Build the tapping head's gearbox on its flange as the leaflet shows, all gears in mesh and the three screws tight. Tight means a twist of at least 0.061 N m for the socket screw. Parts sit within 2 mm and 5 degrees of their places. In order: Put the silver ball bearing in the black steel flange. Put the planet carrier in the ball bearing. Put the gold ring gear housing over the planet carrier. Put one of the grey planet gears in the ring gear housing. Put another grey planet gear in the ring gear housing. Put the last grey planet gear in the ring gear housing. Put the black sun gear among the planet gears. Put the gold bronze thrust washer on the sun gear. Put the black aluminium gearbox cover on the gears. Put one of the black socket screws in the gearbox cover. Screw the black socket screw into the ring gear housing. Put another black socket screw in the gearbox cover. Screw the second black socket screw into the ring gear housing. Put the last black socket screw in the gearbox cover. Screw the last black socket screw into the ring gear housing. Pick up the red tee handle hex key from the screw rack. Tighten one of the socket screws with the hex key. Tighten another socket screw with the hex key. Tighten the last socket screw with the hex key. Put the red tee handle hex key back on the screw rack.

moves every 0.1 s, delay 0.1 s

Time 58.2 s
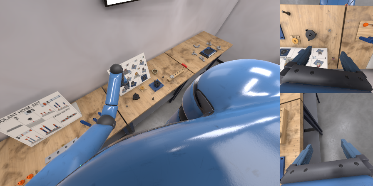C560 R614690349541582540563507422094e534651269 L459663355500600500411500455094e447629280

hold
B500498500
B501494501
B502487503
B502481505
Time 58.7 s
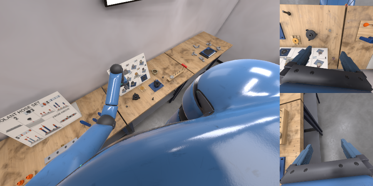C559 R615690349541582540563507423094e535651269 L459663355500600500411500455094e448629280

B503475506
B504469506
L502500501 B505463507
B506459509
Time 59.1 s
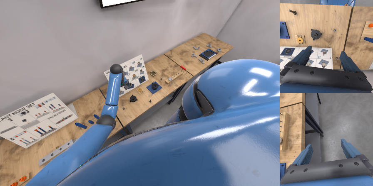C560 R614690349541582540563507422094e533651268 L459663355500600500411500455094e446629279

B506455510
B506451511
B507448511
R501500500 B508445512
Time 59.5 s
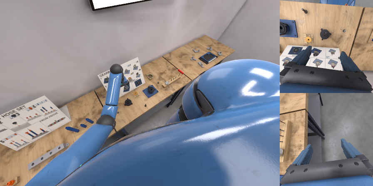C560 R614690349541582540563507422094e535651269 L459663355500600500411500455094e448629280

B508443512
B508443512
B508443513
B508443513
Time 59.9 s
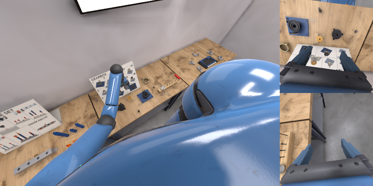C560 R614690349541582540563507422094e532651267 L459663355500600500411500455094e444629278

B507444512
B507446511
B507448511
B507451511
